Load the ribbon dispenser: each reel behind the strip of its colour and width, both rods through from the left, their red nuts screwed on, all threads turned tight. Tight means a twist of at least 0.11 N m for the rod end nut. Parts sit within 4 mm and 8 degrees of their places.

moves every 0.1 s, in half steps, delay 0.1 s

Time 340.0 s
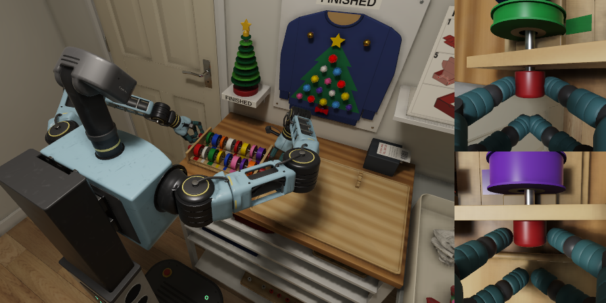C541 R543691448479596516547495588027t519479630i519522630m481508627r481491627e543627364 L459691493553582522458548423017t519516630i519483630m481495630r481505630e359617472

R495500491575500462500t500500501m500511503r500490503 L502496503420500541500i499539474
R493500492577500461500t500499501m500511503r500490503 L504498502415500541500i499539474
R491500493579498460500t500502501i500498501m500502503r500499503 L504498502413500542500i499539474
R490500494570498465500t499504500i500496500r500502501 L503498501424500536500i499538474
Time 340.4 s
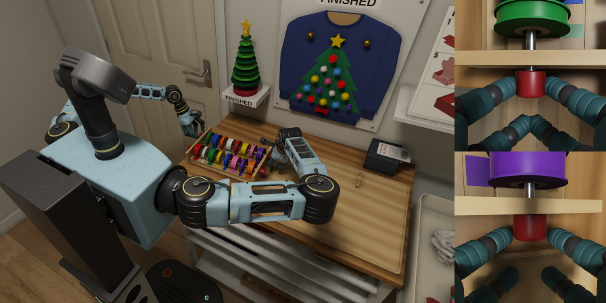C541 R543691448498586551542454578027t519478631i519522631m481518630r481482630e545628347 L459691493533593486453504412017t519516630i519484630m481495630r481505630e369618474

R490498494556498473500t499505500 L503498498440500529500i499538475
R491498496528498488500t500503500i500498500m500496500r500503500 L501498497470498513500
R495496499501498502500t500508497i500487496m500488495r500512495 L498498497500498500500
R498496501473500514500t500519491i500471486m500474486r500527486 L495500496529498485500
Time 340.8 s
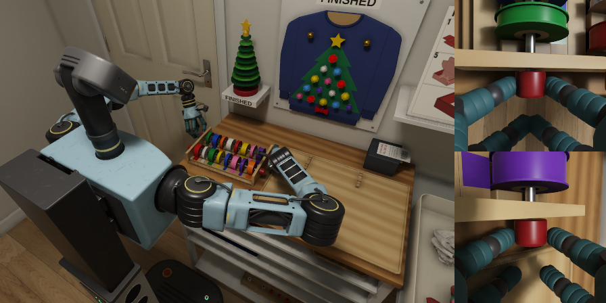C541 R543691448508568573534430563022t518482631i519520631m481513630r481487630e544630335 L459691493520589459454472416017t519516630i519484630m481495630r481505630e386624473

R499496503453500523500t500527485i500460475m500465475r500536475 L494498494550498475500
R498496504441498530500m500473481r500527481 L492498495562498468500
R498494504439498534500t500525487 L492498495565500464500
R498494504437498535500e496482603 L494498494566500463500
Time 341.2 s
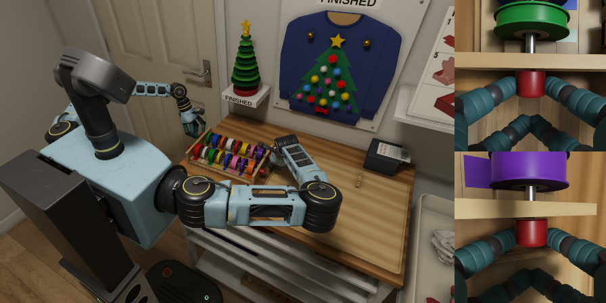C541 R543691448498584554541452577019t518483630i519518631m481505627r481496626e545628342 L459691493533593484453502412017t519516630i519484630m481495630r481505630e375620474

R498494504437500535500 L494500494566500463500e435472488
R500494504436500533500 L494500494566500463500e439484488
R500496504436500533500 L495502491565502464500
R500496504445500528500 L497500490555502467500
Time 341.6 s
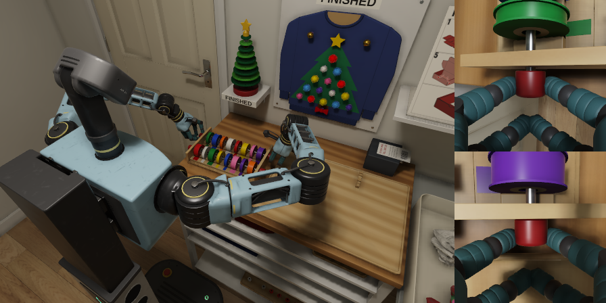C541 R542691448477596515547497588019t518483630i519518630m481505627r481496626e542626365 L459691493553581523459549423017t519516630i519483630m481495630r481505630e360616472

R499496503455500522500t500521490i500466481m500478485r500522485 L498500492545502473500
R498496501473500514500t500509497i500485494m500490495r500510495 L499498494529500483500
Rt500499500i500501500m500501500r500499500 L500498496514500492500
R498498497507500496500t500498500i500503500m500503500r500497500 L501498497494500501500
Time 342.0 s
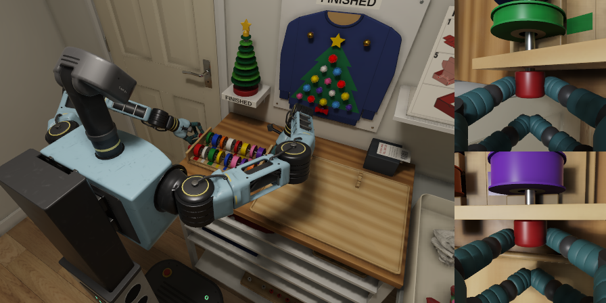C541 R542691449467594497546519587020t518482630i519518630m481506627r481495627e537627377 L459691493562569537465567435017t519516630i519483630m481495630r481505630e355621471

R497500495521500488500t500497500i500504500m500504500r500496500 L499498498478500511500
R499500494539500479500 L498498501459500522500e536456506
R498500492553500471500 L500496504446498530500e547470509
R497498490566500466500i500499500m500507502r500492502 L500496504434498537500e556492511
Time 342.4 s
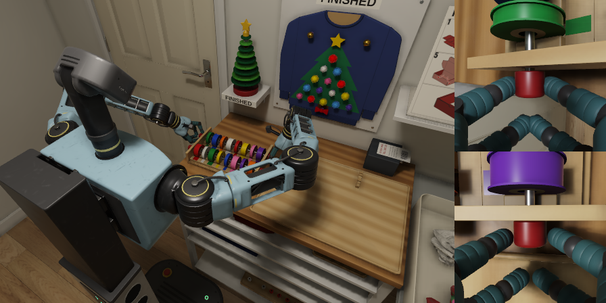C541 R543691448477596514547499588027t518479630i519522631m481510627r481491627e542626366 L459691493554581524459550424017t519516630i519483630m481495630r481505630e359617472

R495498491572500461500i500499500m500509503r500490503 L502496503423498539500
R493500492577500461500i500500501m500510503r500490503 L501498502415500541500
R492500495579500460500t500499500m500507502r500492502 L504498502413500542500
R491498496573498463500t500503501i500496501m500499502r500501502 L503498501420500538500
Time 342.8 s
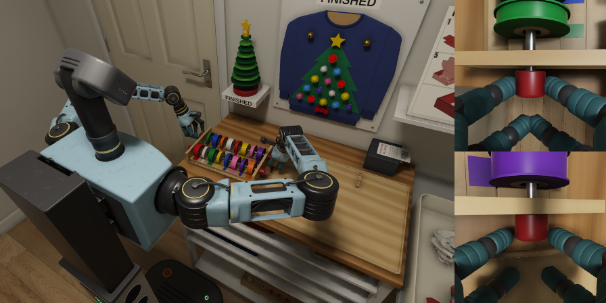C541 R543691448496587548543458580027t518478630i519522631m481519630r481482630e545627349 L459691493535593490453508412017t519516630i519483630m481495630r481505630e368618474

R488498496561498470500i500495500r500502501 L503498501434500530500
Rt500504501i500494500r500504501 L501498497
R492498498510498497500t500501500i500498499m500498500r500502500 L500498496490498503500
R497496499481498511500t500511496i500483493m500485494r500515494 L497500495522498489500
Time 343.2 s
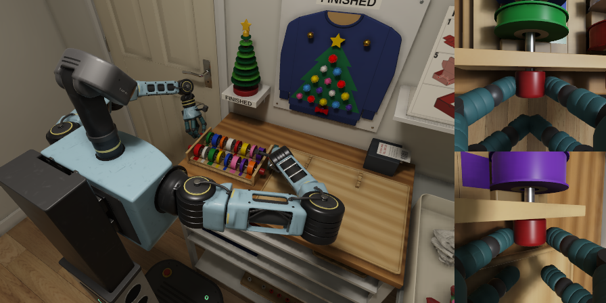C541 R542691448508568573534429562023t518480632i519519632m481517631r481483631e545630336 L459691493520588458454471416017t519516630i519483630m481495630r481505630e386625473

R498496501459500522500t500521490i500468483m500471484r500529484e507474554 L493500497545498478500
R498494504446500530500t500528485i500460475m500464476r500536476 L492498495559498470500
R498494504440500531500m500474481r500526481 L492498495564500467500
R498494504436498533500t501527486i500459474m500473481r500526482 L492498495567500464500
